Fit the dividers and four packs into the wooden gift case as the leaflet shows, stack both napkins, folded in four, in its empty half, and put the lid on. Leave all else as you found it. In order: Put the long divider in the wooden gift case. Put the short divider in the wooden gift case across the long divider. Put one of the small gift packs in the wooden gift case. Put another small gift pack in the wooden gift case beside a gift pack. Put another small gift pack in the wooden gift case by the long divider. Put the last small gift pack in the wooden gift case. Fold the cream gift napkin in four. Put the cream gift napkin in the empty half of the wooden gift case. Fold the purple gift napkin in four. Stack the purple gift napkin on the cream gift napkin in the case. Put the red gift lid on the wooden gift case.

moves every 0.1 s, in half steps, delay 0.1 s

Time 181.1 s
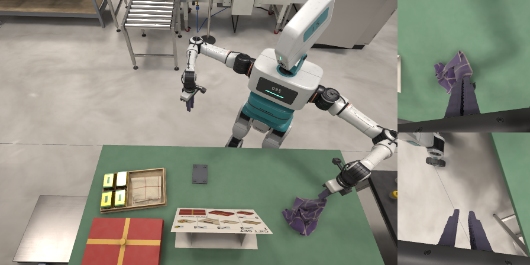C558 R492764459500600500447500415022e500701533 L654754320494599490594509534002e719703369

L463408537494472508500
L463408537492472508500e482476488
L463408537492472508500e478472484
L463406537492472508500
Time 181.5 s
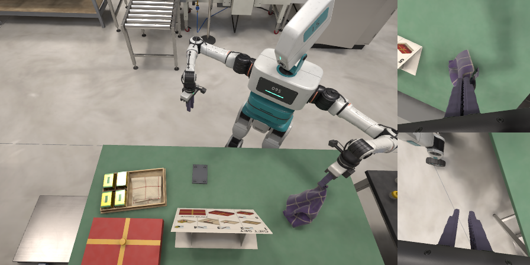C558 R492764459500600500447500415022e500701533 L646733329491598482583517553002e717698367

L463408539494472510500e466464479
L459410539494472510500e464446483
L447424545496474508500e458434485
L435440551500476508500e454426491
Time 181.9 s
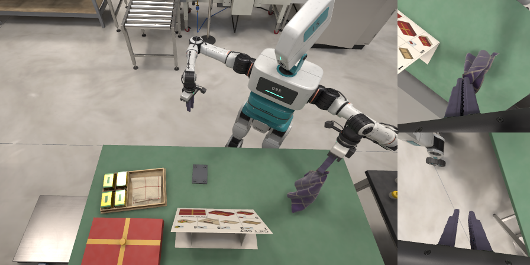C558 R492764459500600500447500415022e500701533 L637713337489596474569526568002e709690363

L421464554506480510500e452430495
L413482558510484510500e446440495
L409490560510486510500e438454491
L407492560510486512500e432464489
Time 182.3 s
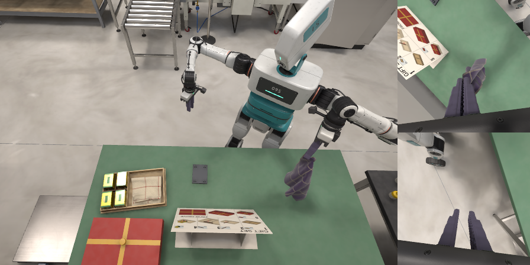C558 R492764459500600500447500415022e500701533 L620706350487596476556527578002e698674361

L405492560510486512500e430468491
L407494560510486512500e426470494
L407492560510488510500e426472500
L407492558510488510500e424474504
